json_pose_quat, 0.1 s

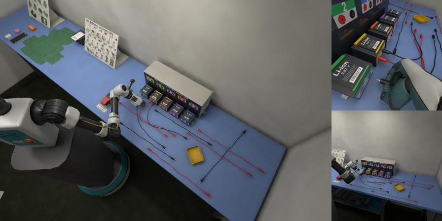R 338 -521 26, 40 -15 -90, -64 -75 -16, 1, tips 18 35 106, 19 57 107, 6 45 63, -10 43 56, -22 42 51. Base. Camera -420 -709 1207, 49 0 -87, -5 -100 -3
{"arm": {"position": [0.338, -0.521, 0.026], "rotation": [0.004, -0.909, 0.353, -0.221], "gripper": 0.001, "thumb": [0.018, 0.035, 0.106], "index": [0.019, 0.057, 0.107], "middle": [0.006, 0.045, 0.063], "ring": [-0.010, 0.043, 0.056], "little": [-0.022, 0.042, 0.051]}, "base": [0.000, 0.000, 0.000]}

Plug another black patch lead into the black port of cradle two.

{"arm": {"position": [0.342, -0.524, 0.024], "rotation": [0.004, -0.903, 0.370, -0.218], "gripper": 0.000, "thumb": [0.020, 0.046, 0.100], "index": [0.021, 0.046, 0.101], "middle": [0.006, 0.044, 0.063], "ring": [-0.010, 0.044, 0.056], "little": [-0.021, 0.042, 0.051]}}
